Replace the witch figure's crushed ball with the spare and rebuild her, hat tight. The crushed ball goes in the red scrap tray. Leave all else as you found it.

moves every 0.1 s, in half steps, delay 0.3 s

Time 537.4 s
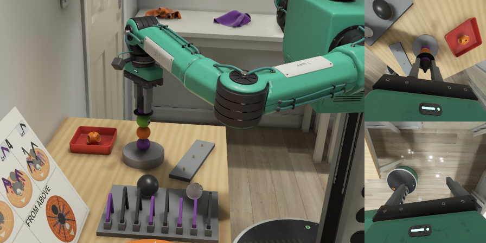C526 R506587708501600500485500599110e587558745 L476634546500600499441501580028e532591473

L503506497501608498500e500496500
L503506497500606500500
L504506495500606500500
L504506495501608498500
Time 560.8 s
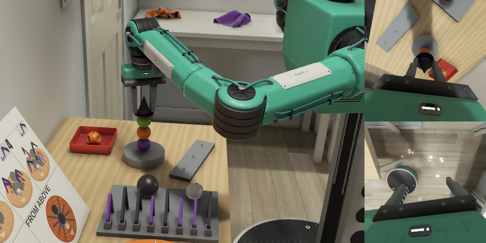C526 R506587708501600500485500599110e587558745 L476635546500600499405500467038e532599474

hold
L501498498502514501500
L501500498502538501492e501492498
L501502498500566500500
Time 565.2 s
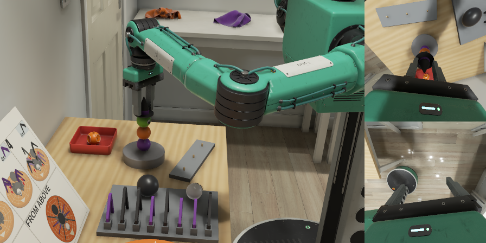C526 R506587708501600500485500599110e587558746 L476635545500600499446499416038e532591472

L502498499500394500500e496500505
L502500499500394500500
L502498499500394500500
L503498497500394500500
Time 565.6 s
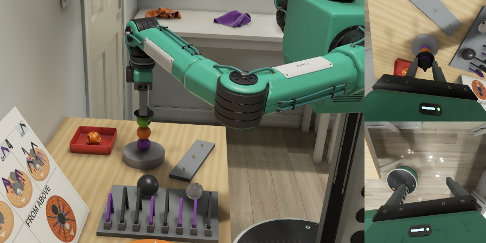C526 R506587708501600500485500599110e587558745 L476635546500600499518499402038e532592473

L502498499500394500500e496500505
L502498499500396500500
L502498499500396500500
L502498499500394500500
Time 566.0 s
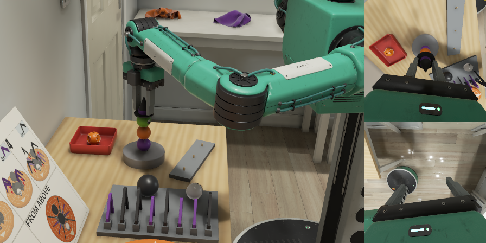C526 R506587708501600500485500599110e587558745 L476635546501600500576499435038e532593473

L502498499500394500500e496500505
L502498499500394500500
L502498499500394500500
L502500499500394500500
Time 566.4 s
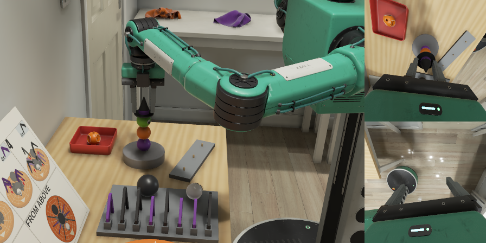C526 R506587708501600500485500599110e587558745 L476635545501600500599499516038e532593473

L502498499500394500500e499504502
L502498499500394500500
L502498499500394500500
L502500499500394500500e500502500
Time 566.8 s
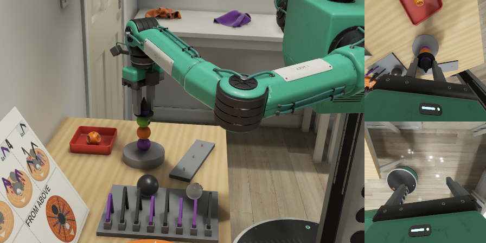C526 R506587708501600500485500599110e587558745 L476635546501600500559500581038e532594473

L502500499500394500500
L503498497500394500500
L502498499500394500500
L502500499500396500500
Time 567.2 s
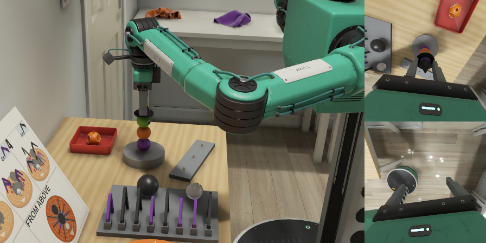C526 R506587708501600500485500599110e587558745 L476635546501600500495500600038e532595473

L502500499500396500500e499504502
L502498499500394500500
L502498499500394500500
L502500499499404502500
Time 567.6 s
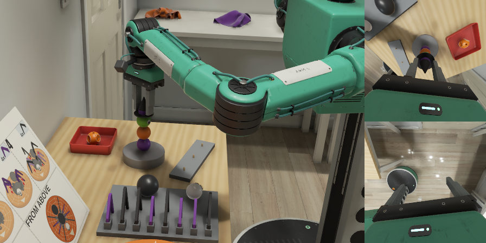C526 R506587708501600500485500599110e587558745 L477635546501600500421501561038e532596473

L501500498499420502500e500500500
L502498499500446500500
L503498497500474500500
hold
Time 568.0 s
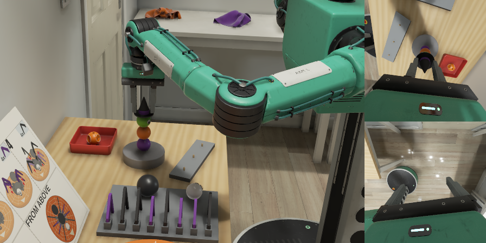C526 R506587708501600500485500599110e587558745 L476635546500600500400500490038e532597474

hold
hold
L502498499500502500483
hold
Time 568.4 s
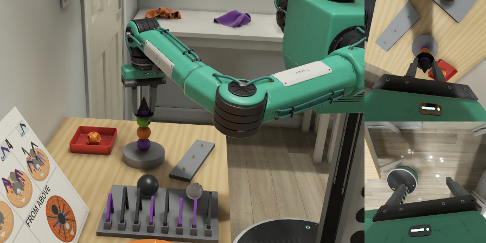C526 R506587708501600500485500599110e587558745 L477635546500600499406500466038e532597473

hold
L501498498
L501498498502500501492e501492498
Le499466496
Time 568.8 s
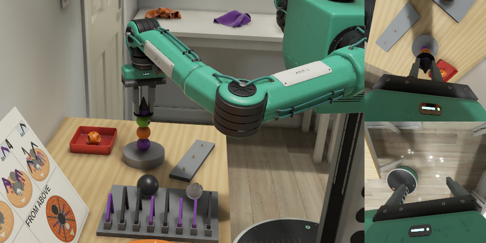C526 R506587708501600500485500599110e587558745 L477635546500600499406500466028e532597473

Le499450496
Le499446496
Le500444500
L501500498500522500500e499462502
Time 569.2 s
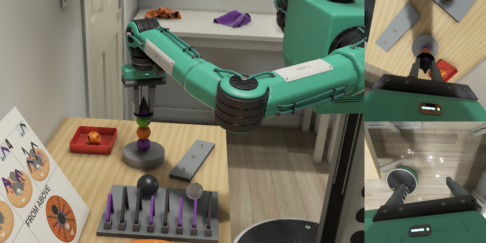C526 R506587708501600500485500599110e587558745 L477635546500600500406500467028e532594473

L501500498500550500500
L501502498500578500500
L502502499500598500500e496502505
L502504499500610500500
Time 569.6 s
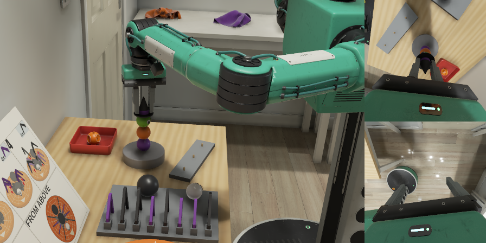C526 R506587708501600500485500599110e587558746 L477635546500600500403500477028e533584472

L502504499500612500500e499494502
L502504499500612500500
L502504499500614500500e496496505
L502502499500614500500
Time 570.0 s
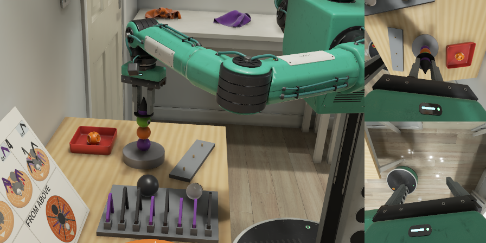C526 R506587708501600500485500599110e587558745 L477635546500600500407500537028e533584472

L502504499500612500500
L502504499500612500500e496504505
L503504497500614500500
L503504497500614500500
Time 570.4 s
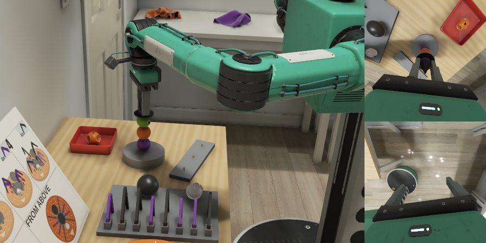C526 R506587708501600500485500599110e587558745 L477635546501600500464500593028e533582472

L503504497500612500500
L503504497500612500500e496502505
L501504496500614500500
L501504496500614500500
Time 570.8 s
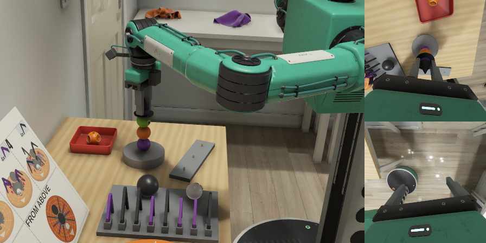C526 R506587708501600500485500599110e587558745 L477635546501600500552500585028e533583472

L501500498500500500500e496502505
hold
hold
hold
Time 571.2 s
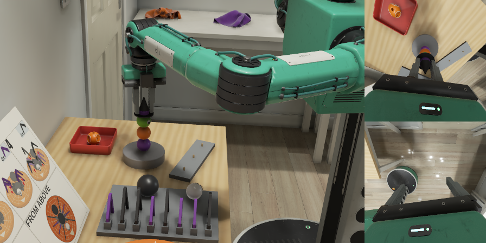C526 R506587708501600500485500599110e587558745 L477635546501600499596500528028e533584472

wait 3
L502500499500504500500
L502500499500526500500
L502502499500552500500
L502504499502578501500
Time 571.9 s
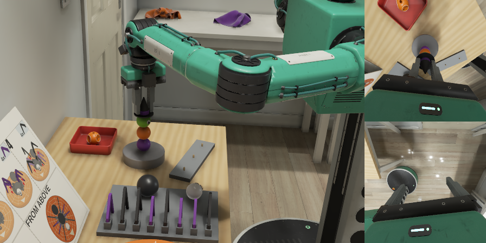C526 R506587708501600500485500599110e587558745 L477635546501600499587499549028e532584472

L502504499502598501500e500504500
L501504498501606498500
L501504498501606498500
L501504498500608500500e500506500
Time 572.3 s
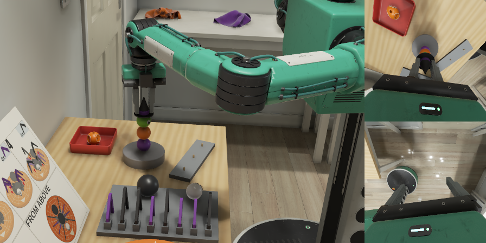C526 R506587708501600500485500599110e587558745 L477635546501600499599499516028e533585472

L501504498502608501500
L501504498502608499500
L501504498501606498500e496504505
L501504498500606500500
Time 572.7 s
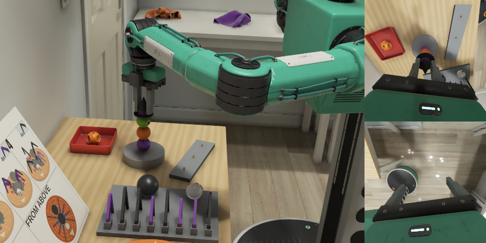C526 R506587708501600500485500599110e587558745 L477635546501600499587499451028e532585472

L501504498502604501500e500502500
L500504500502590501500
L500504500502572501500
L500504500502556501500
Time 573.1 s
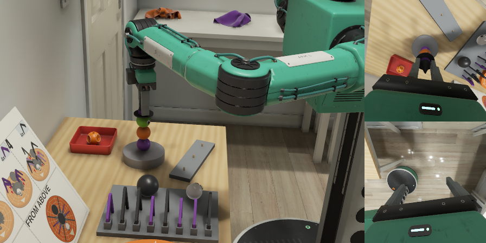C526 R506587708501600500485500599110e587558746 L477635546502600499517499402028e532585472

L500504500502546501500
L500504500502542501500
L500504500502540501500e499498502
L500504500502540501500
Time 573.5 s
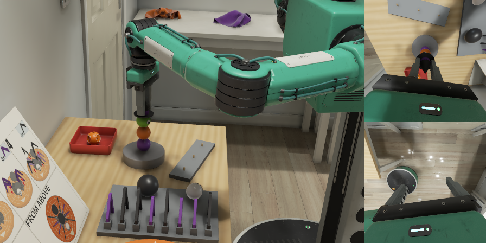C526 R506587708501600500485500599110e587558746 L477635546501600499463499407028e532586472

L502504501502536501500
L500504500502522501500
hold
L500504500500502500500
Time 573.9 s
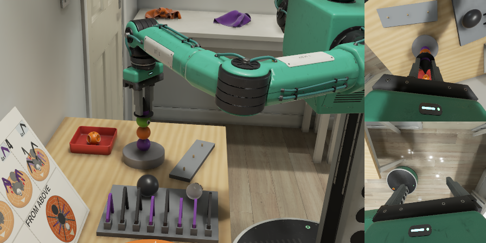C526 R506587708501600500485500599110e587558745 L477636545501600499437500422028e532585472

hold
hold
L502500501
L502498501502500501510
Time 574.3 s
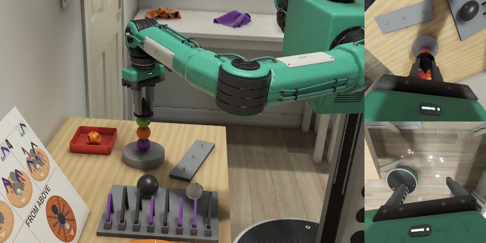C526 R506587708501600500485500599110e587558745 L477636545501600499429500429028e532585472

L502496501
hold
hold
L502498499500494500500
L502496499500472500500
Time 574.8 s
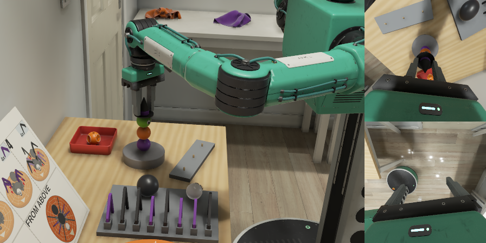C526 R506587708501600500485500599110e587558745 L477635546501600499429500430037e532585472

L502496499500448500500
L503498497500422500500e500498500
L501500496500402500500
L501498498499394502500
